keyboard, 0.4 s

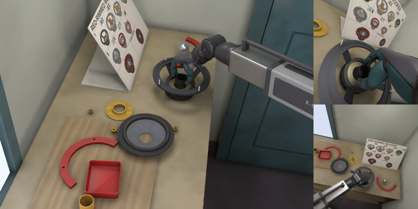R 156 987 1170, 1 100 0, -67 1 74, 50, tips 15 15 122, 24 80 123, 7 80 123, -8 31 78, -18 32 70. Base. Camera 1059, 5 70 72, 100 -7 0

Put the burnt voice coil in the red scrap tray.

> f1 x14 thumb 0 8 0 index 0 -9 0 middle 0 -9 0
